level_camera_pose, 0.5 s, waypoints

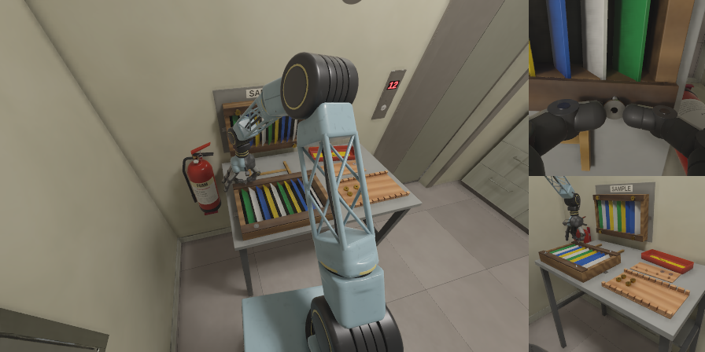R -100 716 690, 0 100 0, -97 0 -25, 14, tips 0 -22 158, 30 100 173, 0 16 160, -30 105 172. Base. Camera 796, 0 70 71, 100 0 0
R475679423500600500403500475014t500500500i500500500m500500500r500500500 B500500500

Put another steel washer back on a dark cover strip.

R475680422500600500403500475000t500504498m500494497r500505496
